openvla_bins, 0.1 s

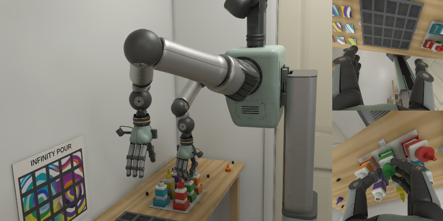R 98 291 1688, 5 98 20, -72 17 -67, 27, tips 0 -21 144, 23 15 146, 0 24 148, -23 15 145. L -76 191 1310, 4 98 20, 37 -20 91, 126, tips 0 76 145, 23 -74 147, 0 -74 147, -23 -74 147. Base. Camera 1575, -4 -98 -20

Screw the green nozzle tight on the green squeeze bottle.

128 128 128 130 170 137 25 128 128 128 128 128 128 128 128 128 128 128 128 128 128 128 128 128 128 255 128 128 128 128 128 128 128 128 128 128 128 128 128 128 128
